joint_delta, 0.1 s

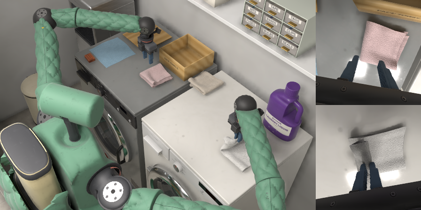R joints 107 60 -94 118 -78 95 -120, 664 -293 935, 0 0 -100, -4 -100 0, 8. L joints 131 62 -121 116 109 -88 45, 664 356 961, 0 0 -100, -6 -100 0, 44. Torso joints 459. Base. Camera -224 -897 2265, 41 54 -73, 78 -62 -2

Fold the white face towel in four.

R495531494499488501467497 B500500500
